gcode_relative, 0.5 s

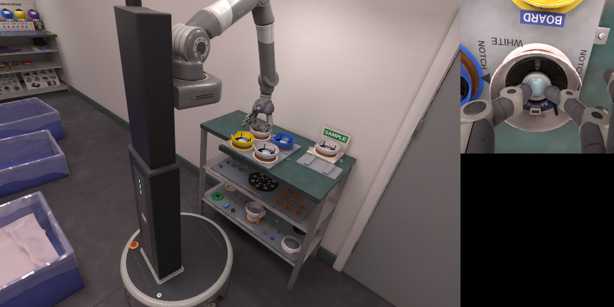R 553 65 54, 1 0 -100, -23 97 -1, 16, tips 0 -19 176, 30 97 176, 0 20 178, -30 97 175. Base. Camera -406 -824 674, 55 65 -53, 79 -60 9

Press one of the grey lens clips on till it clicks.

G91 G1 X0.0 Y0.7 Z18.4 A0.0 B0.0 C0.0 S17.5
M100 (thumb) 0.0 -2.5 -3.7
M100 (middle) 0.0 -1.0 -1.5
